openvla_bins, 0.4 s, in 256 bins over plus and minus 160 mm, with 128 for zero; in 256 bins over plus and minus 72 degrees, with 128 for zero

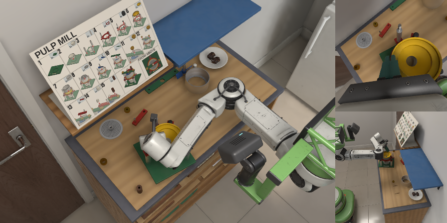R -66 104 1326, -12 -4 99, 98 -17 11, 4. Base. Camera 1359, 0 -53 -85

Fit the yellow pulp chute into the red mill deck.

128 135 138 128 128 128 0 128 128 128
